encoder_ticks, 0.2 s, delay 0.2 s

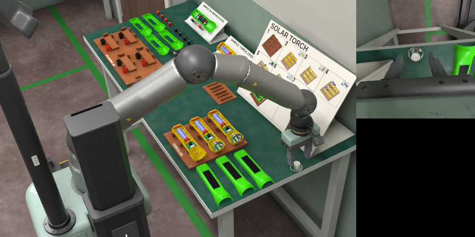R joints 113 51 7 79 -9 50 -103, -161 -588 50, -3 0 -100, -2 100 0, 52. Torso joints 492. Camera -1019 140 1206, 70 -28 -66, -44 -90 -9
3332,2627,2131,2949,1942,2615,874,52,492

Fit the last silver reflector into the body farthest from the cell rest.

3333,2630,2131,2950,1942,2610,874,52,492
